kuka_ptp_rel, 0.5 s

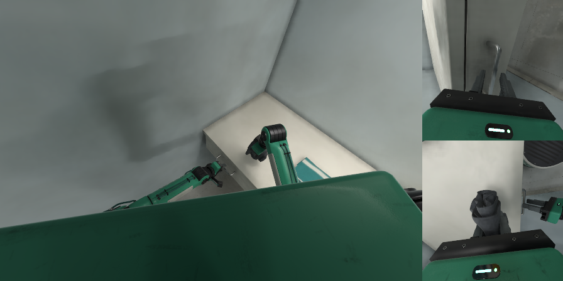R joints -3 9 0 116 10 -102 -25, 454 -293 913, 17 1 -99, -48 87 -8, 24. L joints 18 9 -68 69 26 -21 85, 461 -127 730, 37 -65 -66, -33 57 -75, 34. Torso joints 834. Base. Camera 122 -11 1610, 52 -8 -85, -14 -99 0

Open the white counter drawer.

R: GRIP(23.7)
L: PTP_REL {A1 1.70, A2 -2.04, A3 -1.71, A4 -4.72, A5 2.77, A6 2.67, A7 -1.12}
L: GRIP(7.2)
